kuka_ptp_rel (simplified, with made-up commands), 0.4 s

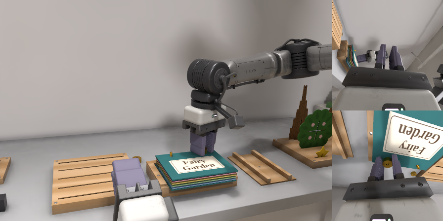R joints 75 41 -88 113 -104 87 -94, 462 -159 65, 1 0 -100, 24 97 1, 23. L joints -5 31 -24 124 28 11 88, 434 145 136, 73 -53 42, -34 25 91, 13. Torso joints 362. Base. Camera 181 430 343, 53 -80 -28, -83 -56 4

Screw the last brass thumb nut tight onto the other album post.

R: PTP_REL {A1 -2.70, A2 -0.20, A3 3.39, A4 0.00, A5 -1.36, A6 2.51, A7 39.56}
R: GRIP(13.5)
